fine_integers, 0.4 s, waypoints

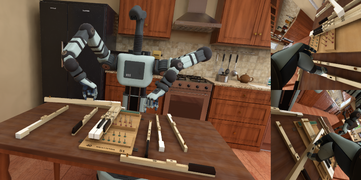R 452 -187 138, 0 0 -100, -35 94 0, 19, tips 13 17 104, 12 61 106, 6 36 58, -8 28 56. L 470 151 125, 0 0 -100, -70 71 0, 43, tips 12 -2 104, 13 -77 105, 6 -37 62, -9 -34 55. Base. Camera 1284 152 410, -97 -11 -23, -13 99 10
45221,-18662,13812,5564,-30894,64,1867,1311,1712,10396,1224,6051,10557,558,3628,5770,-794,2837,5554,46986,15104,12544,11932,-29029,4,4277,1225,-167,10437,1255,-7741,10537,552,-3667,6205,-861,-3387,5520,0,0,0

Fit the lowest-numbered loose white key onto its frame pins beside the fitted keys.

47447,-12684,13800,-5788,-30858,199,345,1432,3216,10047,1397,4726,10275,556,3632,5765,-796,2826,5554,46992,15100,12527,11930,-29028,4,4272,1226,-179,10440,1252,-7761,10534,553,-3669,6216,-857,-3362,5464,-15,13,0
